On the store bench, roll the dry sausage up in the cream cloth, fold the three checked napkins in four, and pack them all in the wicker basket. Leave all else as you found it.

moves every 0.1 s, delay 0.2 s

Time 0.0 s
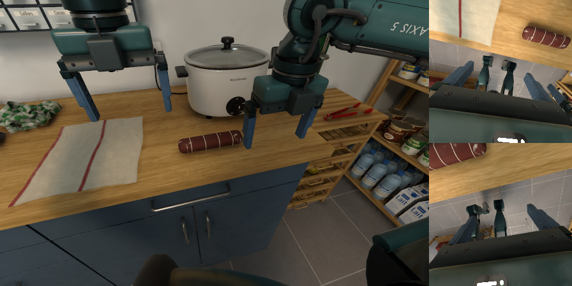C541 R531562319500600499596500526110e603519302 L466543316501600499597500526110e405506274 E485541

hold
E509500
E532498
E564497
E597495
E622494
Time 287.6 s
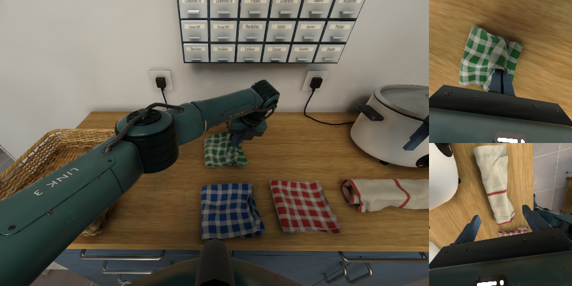C542 R619580315499600500500500400090e634537242 L518608362477595520597521513002e473549302 E500542

L501501499501500499500
L501501500501500500514
L501501500501500500500
L502502499501500499500
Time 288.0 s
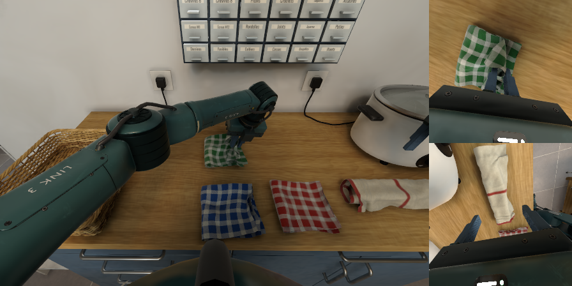C542 R619580315499600500500500400090e634537242 L519608361480595523598517513016e470549304 E500542

L503503499501501498500
L504503499501501496500
L506502499501501495500
L507503499501502496500
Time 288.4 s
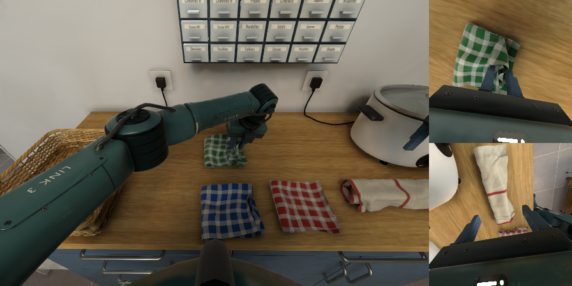C542 R619580315499600500500500400090e634537242 L520609361482595524598516513024e469550304 E500542

L509503499501502496500
L510502499501501496500
L511502499501501495500
L512501499500501495500
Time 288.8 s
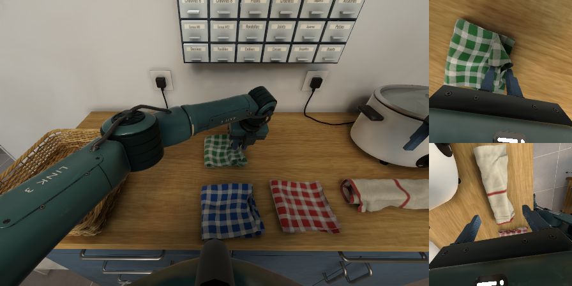C542 R619580315499600500500500400090e634537242 L524610361489596526599508511024e467551305 E500542

L510500499500501496500
L510498499501502496500
L507494500
L504491500
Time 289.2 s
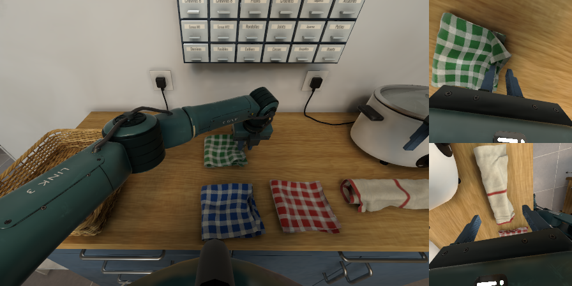C542 R619580315499600500500500400090e634537242 L528611360495596527600502510024e467552304 E500542

L501488500
L497486500499500500500
L492484501498500500500
L488484500496500499504
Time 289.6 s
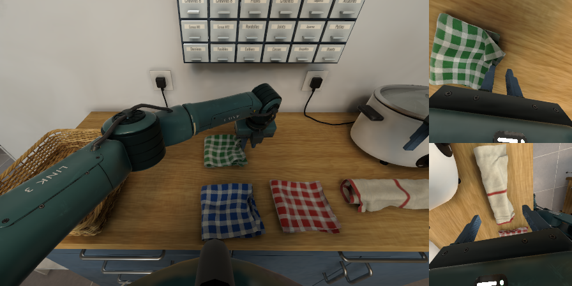C542 R619580315499600500500500400090e634537242 L530607360498596528600500508024e467550304 E500542

L485483500495501499500
L483483500495501500504
L481485500496500500500
L479487500496501500503
